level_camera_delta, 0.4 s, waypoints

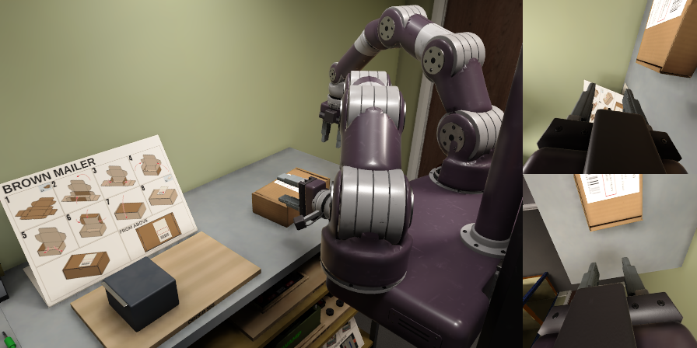R 218 501 1205, -7 99 9, -75 -11 65, 44. L 48 517 923, -68 8 73, 5 100 -6, 52. Base. Camera 682, -1 46 89, 100 3 0

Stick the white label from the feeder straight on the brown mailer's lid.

R503500503500500500500 L498499498500499500500 B500500500
